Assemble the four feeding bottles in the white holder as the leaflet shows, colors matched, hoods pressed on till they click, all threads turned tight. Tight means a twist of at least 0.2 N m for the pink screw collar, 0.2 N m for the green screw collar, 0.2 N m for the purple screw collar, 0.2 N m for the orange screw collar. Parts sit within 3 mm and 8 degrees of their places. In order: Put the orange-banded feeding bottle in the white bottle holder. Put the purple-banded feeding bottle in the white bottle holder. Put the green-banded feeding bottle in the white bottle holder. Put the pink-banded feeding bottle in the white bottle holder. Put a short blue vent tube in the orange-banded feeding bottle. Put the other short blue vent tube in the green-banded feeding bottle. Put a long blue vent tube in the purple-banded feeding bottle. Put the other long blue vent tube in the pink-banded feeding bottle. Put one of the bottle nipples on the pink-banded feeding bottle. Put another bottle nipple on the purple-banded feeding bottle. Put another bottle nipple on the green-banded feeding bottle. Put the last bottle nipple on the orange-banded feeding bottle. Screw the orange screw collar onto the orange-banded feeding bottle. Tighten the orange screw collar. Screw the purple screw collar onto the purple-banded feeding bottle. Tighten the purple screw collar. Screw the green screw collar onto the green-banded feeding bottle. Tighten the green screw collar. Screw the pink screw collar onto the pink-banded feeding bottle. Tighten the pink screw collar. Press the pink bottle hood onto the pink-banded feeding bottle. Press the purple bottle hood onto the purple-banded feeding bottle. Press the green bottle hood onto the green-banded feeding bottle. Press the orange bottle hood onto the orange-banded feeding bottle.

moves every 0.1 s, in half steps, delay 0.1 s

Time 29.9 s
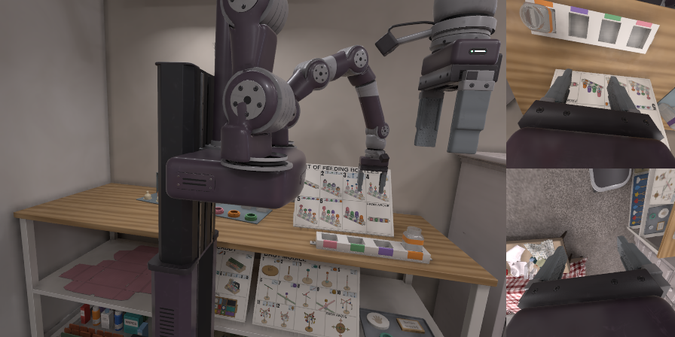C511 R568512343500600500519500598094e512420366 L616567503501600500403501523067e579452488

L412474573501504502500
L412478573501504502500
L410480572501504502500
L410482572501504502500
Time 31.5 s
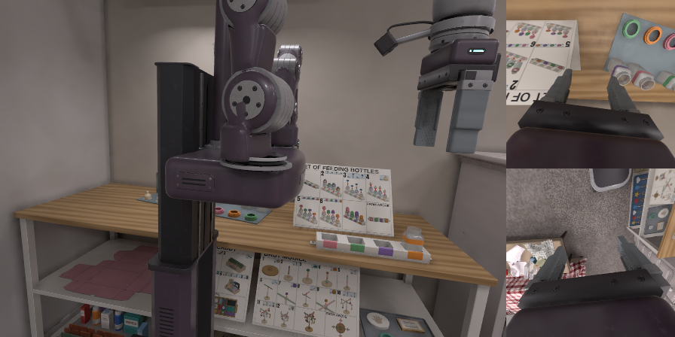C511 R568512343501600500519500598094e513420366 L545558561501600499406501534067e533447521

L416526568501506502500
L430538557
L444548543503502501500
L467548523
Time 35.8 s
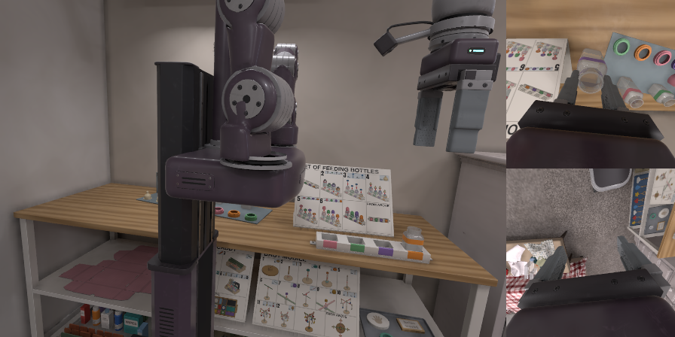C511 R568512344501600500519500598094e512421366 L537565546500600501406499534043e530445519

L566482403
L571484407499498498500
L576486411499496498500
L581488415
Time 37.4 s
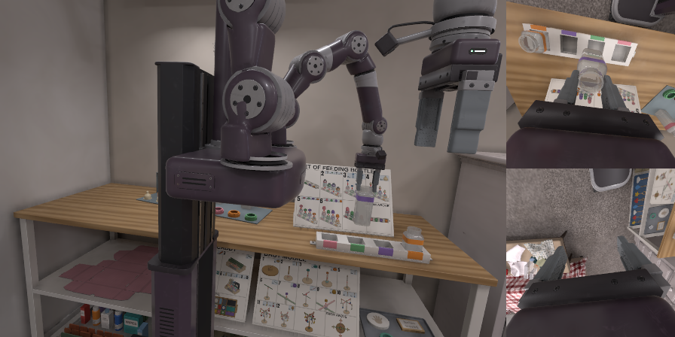C511 R568512343501600500519500598094e512421366 L608563488500600501403500524043e576445479

L582546464498496497500
L559552474
L532548487
L509534496
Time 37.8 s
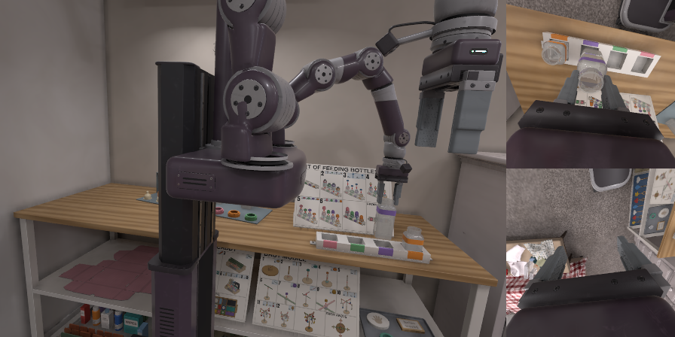C511 R568512343501600500519500598094e512421366 L627574481500600500402500521043e587457475

L499516498
hold
hold
hold
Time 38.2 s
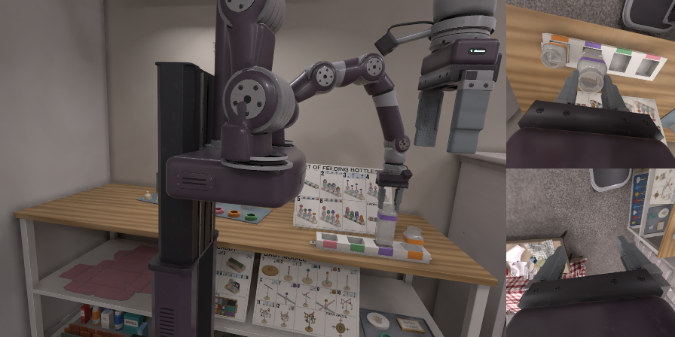C511 R568512343501600500519500598094e512421366 L627577480501600500402501521043e589461475

hold
hold
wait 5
L497498502
hold
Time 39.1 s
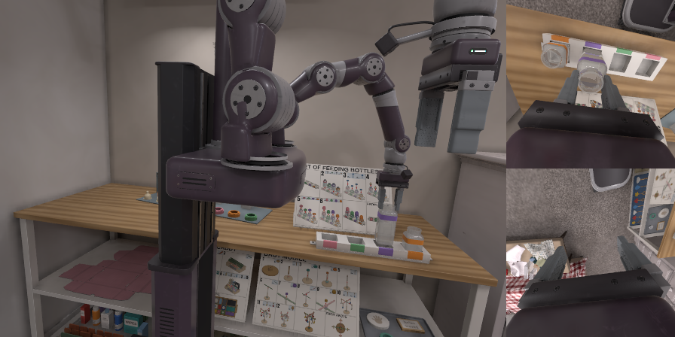C511 R568512343501600500519500598094e512421366 L627577480501600500402501521043e589461475

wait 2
L498500501
L499504503
L499508503
L498510501
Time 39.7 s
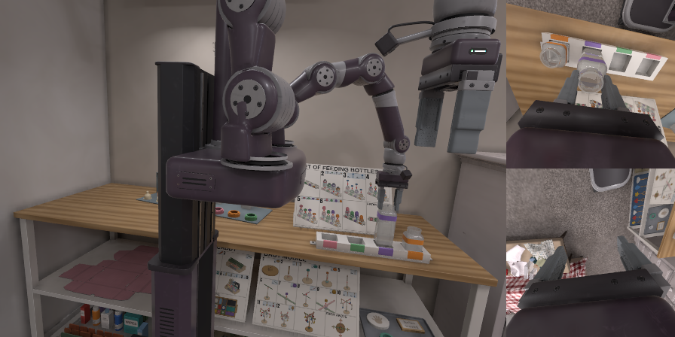C511 R568512343501600500519500598094e512421366 L627578481501600500402501521043e590462475

L497512499
L497512499
hold
L497506499
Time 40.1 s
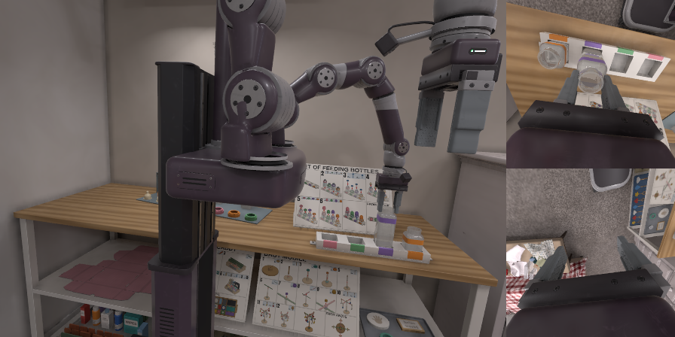C511 R568512343501600500519500598094e512421366 L627580481501600500402501521043e590463475

hold
hold
L498498501
L498488501
L500482500
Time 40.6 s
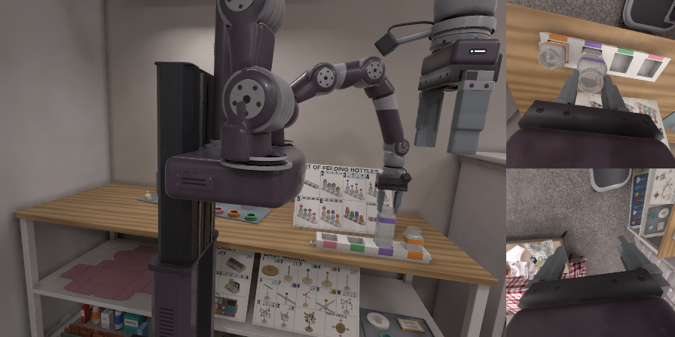C511 R568512343501600500519500598094e512421366 L627580481501600500402501521043e590463475

L497480499
L494486499
L497490499
hold
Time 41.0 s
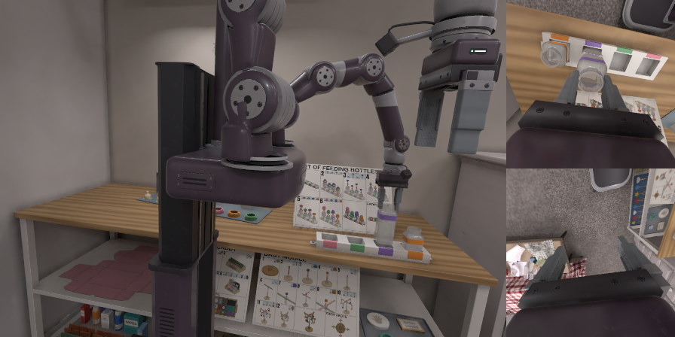C511 R568512343501600500519500598094e512421366 L627577481501600500402501521043e589461475

hold
hold
hold
hold
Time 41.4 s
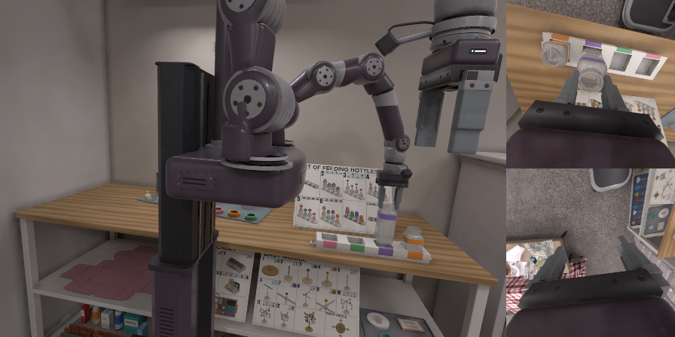C511 R568512343501600500519500598094e512421366 L627577481501600500402501521043e589461475

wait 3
L498502497500498500500
L498508497
L498512497
L497512499
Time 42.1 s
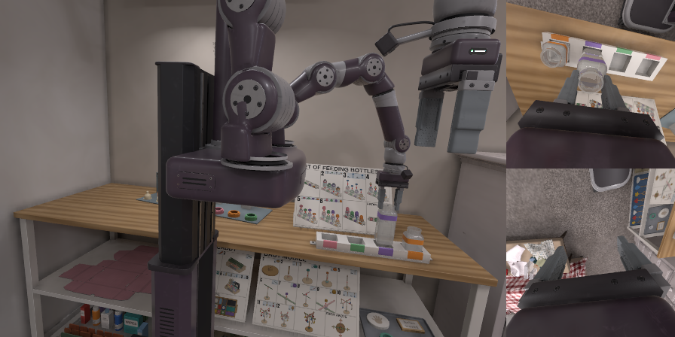C511 R568512343501600500519500598094e512421366 L627577481501600500402501520043e590462475

L497512499
L497512499
L497508499
hold
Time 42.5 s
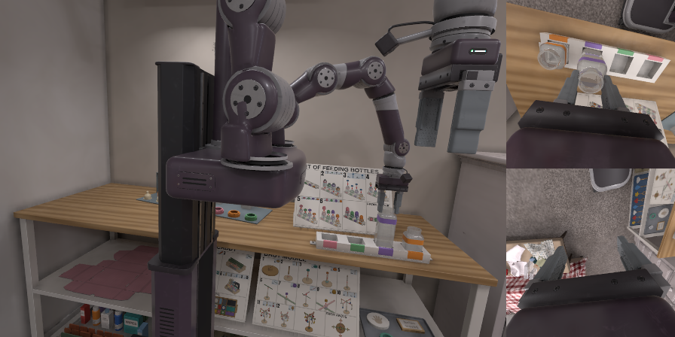C511 R568512343501600500519500598094e512421366 L627581481501600500402501520043e591464475

hold
hold
L499508498
L499518498
L497522499
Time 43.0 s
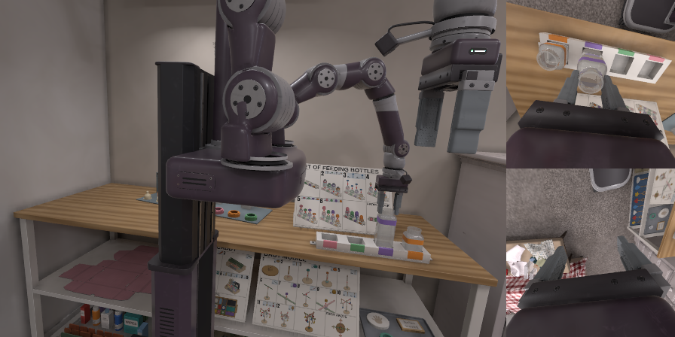C511 R568512343501600500519500598094e512421366 L627582481501600500402501520043e591465475

L497516499
L498510501
L497506499
L497502499
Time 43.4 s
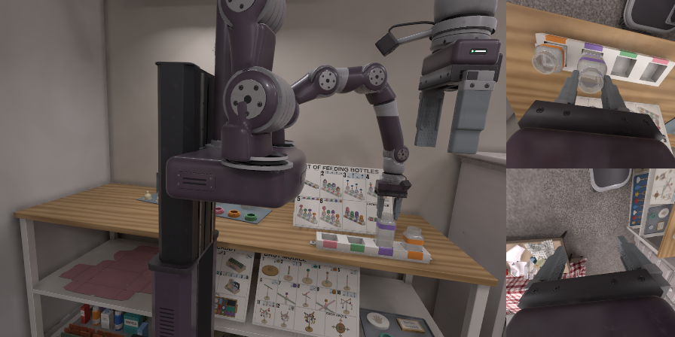C511 R568512343501600500519500598094e512421366 L627586481501600500402501520043e592468475

hold
hold
L500502500500500500519
hold
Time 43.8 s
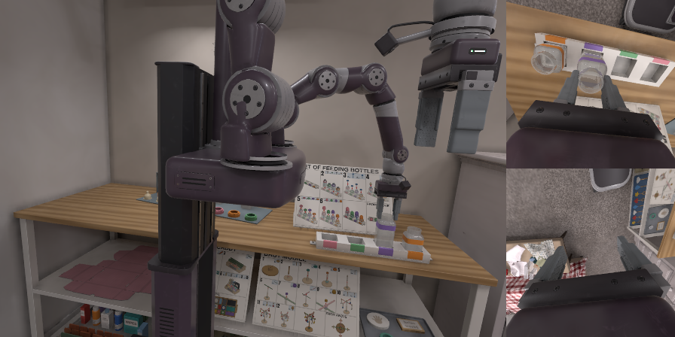C511 R568512343501600500519500598094e512421366 L627586481501600500402501520043e592468475

hold
L497496499
L496492500
L493468504
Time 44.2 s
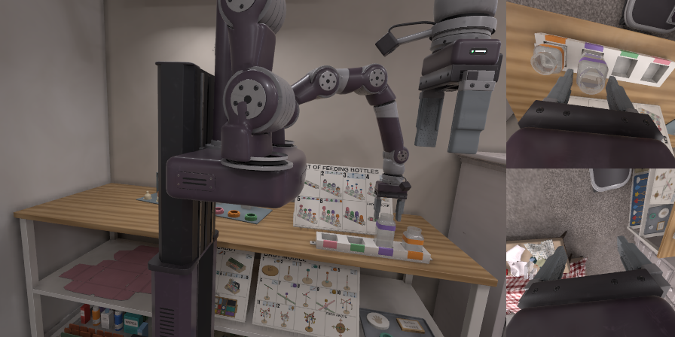C511 R568512343501600500519500598094e512421366 L627587481501600500402501520062e593469475

L486440511500502500500
L467426530
L449426550501504502500
L434438564
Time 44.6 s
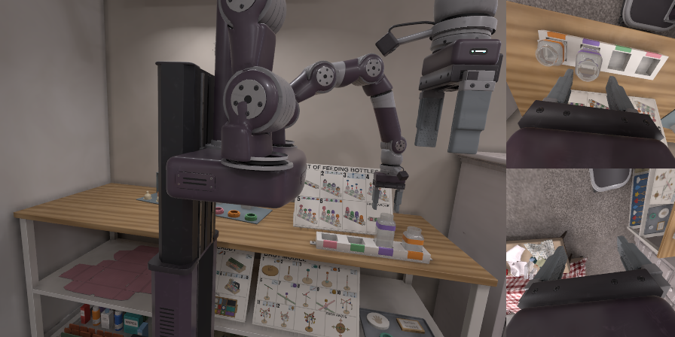C511 R568512343500600500519500598094e512421366 L624577484501600500402501521062e588460477

L425450572499504503500
L421460577499504503500
L419468578501504502500
L418474579501504502500
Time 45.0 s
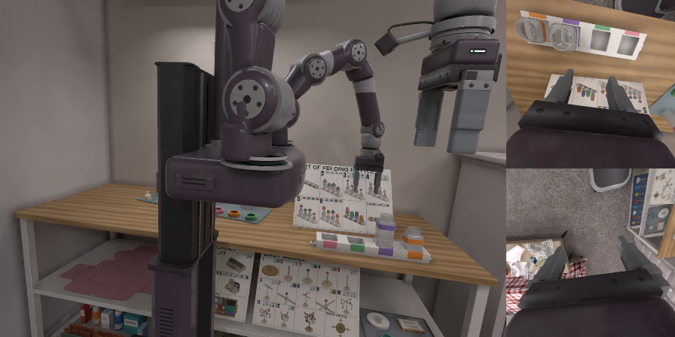C511 R568512343500600500519500598094e512421366 L610566498501600499403501524062e576448485

L416478580501504502500
L416482580501504502500
L417486582501504502500
L415488583502504503500
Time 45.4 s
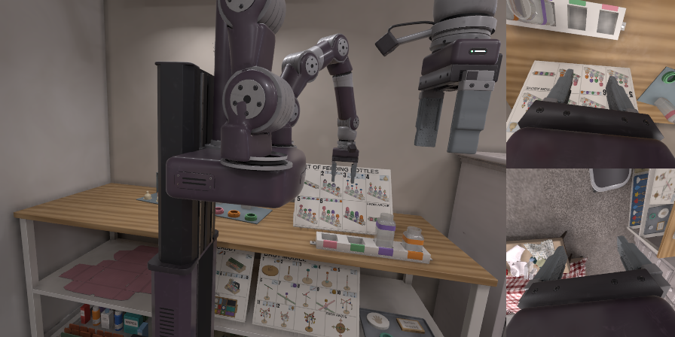C511 R568512343500600500519500598094e512421366 L593561514502600499404502527062e565443495

L415490583
L416492580501502502500
L416496580501504502500
L417498582
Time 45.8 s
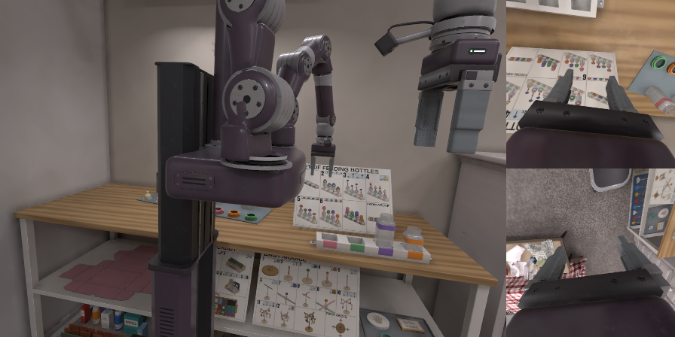C511 R568512343501600500519500598094e512421366 L576559531501600499404501529062e554441505

L417500582502504503500
L417502582
L417504582501504502500
L416506580
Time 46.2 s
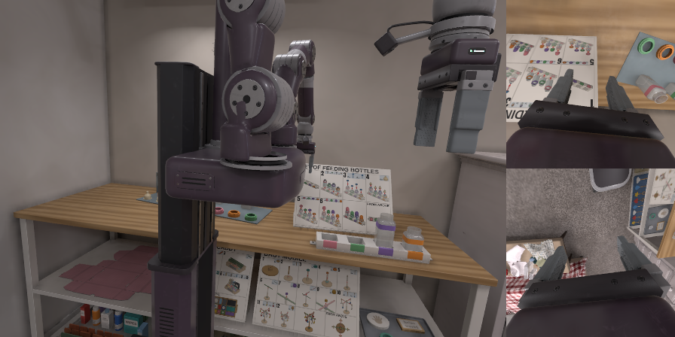C511 R568512343501600500519500598094e512421366 L558560548501600499405501532062e543444514

L416508580503504501500
L416510580
L416514580502504503500
L418518579502504503500
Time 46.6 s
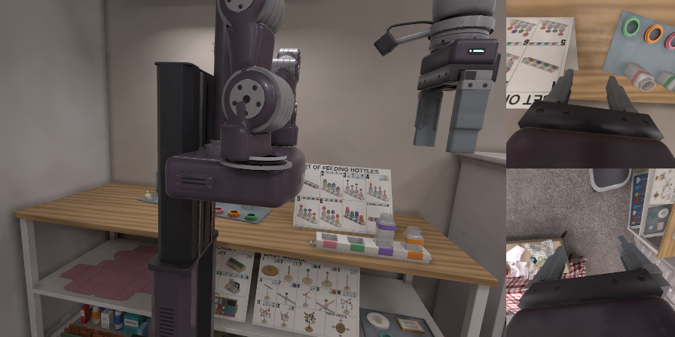C511 R568512343501600500519500598094e512421366 L543561563501600499406501534062e532449523

L419522581501504502500
L420526580501504502500
L421532577503504501500
L429542567503504501500
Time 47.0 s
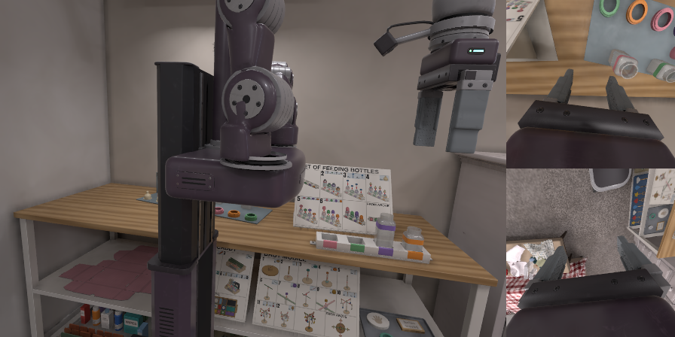C511 R568512343501600500519500598094e512421366 L524566582501600499407501537062e522460532

L440550558
L458548539502502503500
L478540521
L492524505503502501500
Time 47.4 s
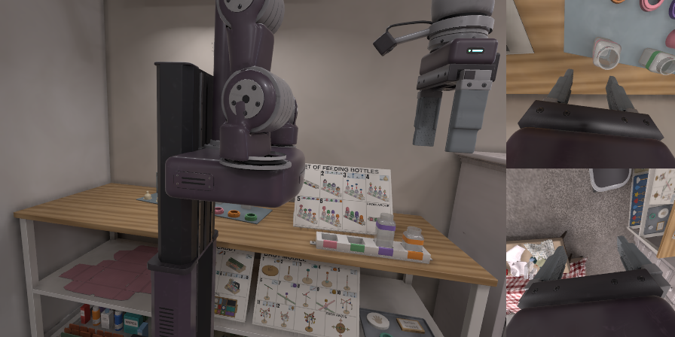C511 R567512344501600500519500598094e512421366 L511575594500600499408501539062e515476539

L497508499
hold
hold
hold
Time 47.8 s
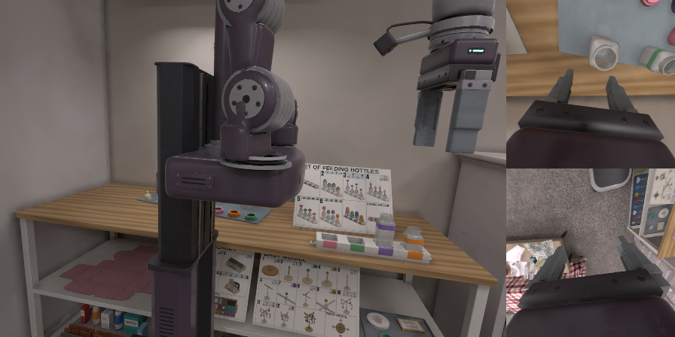C511 R568512343501600500519500598094e512421366 L510579595500600500408500540062e514479540

hold
L502500499
L503498498
hold
